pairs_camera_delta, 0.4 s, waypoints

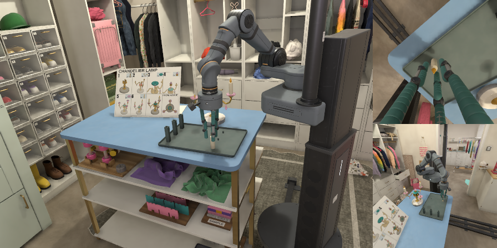R 110 52 1149, 7 91 42, -94 -8 34, 33. Base. Camera 599, -9 -91 -41

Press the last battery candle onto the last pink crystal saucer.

position x=+2 y=+24 z=+11 rotation rx=-0.2 ry=-0.1 rz=+0.2 | base forward=+0 left=+0 turn_left=+0.0
